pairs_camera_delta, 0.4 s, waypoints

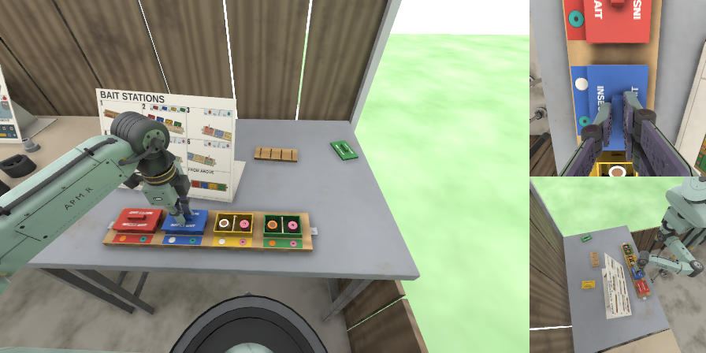R -216 99 541, 0 70 72, 4 -72 69, 11. Base. Camera 522, 0 -70 -72

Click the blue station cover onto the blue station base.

position x=+0 y=+7 z=+7 grip=-11 | base forward=+0 left=+0 turn_left=+0.0
